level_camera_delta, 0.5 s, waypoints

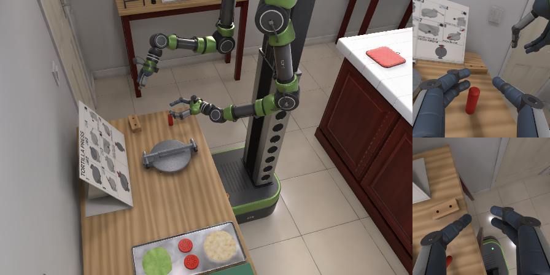R -313 1092 1355, -47 88 -3, -7 0 100, 32, tips 0 -25 145, 12 24 147, -12 24 147. L -146 1150 1235, -99 12 -4, -5 -12 99, 37, tips 0 28 145, 12 -26 147, -12 -26 146. Base. Camera 2133, 1 74 67, 100 -2 0

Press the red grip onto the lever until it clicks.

R500499500500500500501t500500500i500500500m500501501 L531556499487499493501i500500500m500500500 B500500500
